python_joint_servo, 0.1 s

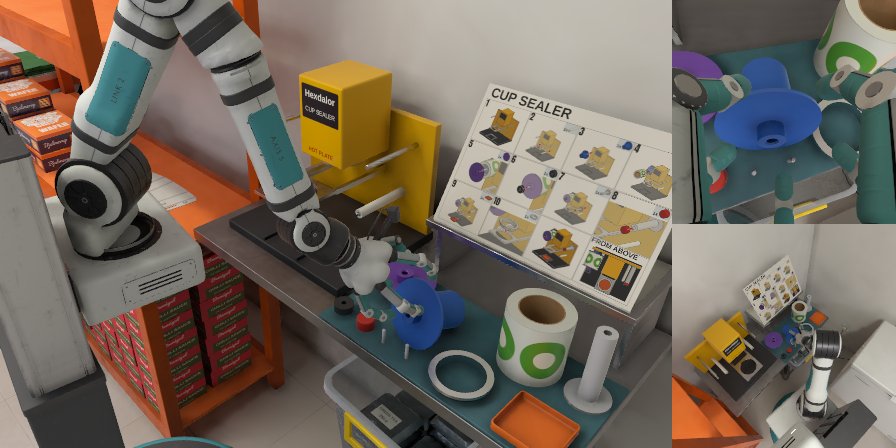R joints 45 20 141 -40 -33 148, 466 -287 948, 71 -23 -67, -65 -57 -50, 91, tips 0 -54 146, 51 -17 147, 31 43 147, -31 43 147, -50 -16 147. Torso joints 704. Base. Camera -130 -901 1619, 49 69 -53, 81 -58 0
arm.servo_j([0.792, 0.356, 2.466, -0.694, -0.570, 2.576])
arm.gripper.move(0.091)
arm.move_thumb(0.000, -0.054, 0.146)
arm.move_index(0.051, -0.017, 0.147)
arm.move_middle(0.031, 0.043, 0.147)
arm.move_ring(-0.031, 0.043, 0.147)
arm.move_little(-0.050, -0.016, 0.147)
torso.move(0.704)
base.move(0.000, 0.000, 0.000)

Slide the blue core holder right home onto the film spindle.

arm.servo_j([0.663, 0.267, 2.391, -0.608, -0.243, 2.648])
arm.gripper.move(0.112)
arm.move_thumb(0.000, -0.065, 0.146)
arm.move_index(0.062, -0.020, 0.147)
arm.move_middle(0.038, 0.052, 0.147)
arm.move_ring(-0.038, 0.053, 0.147)
arm.move_little(-0.062, -0.020, 0.147)
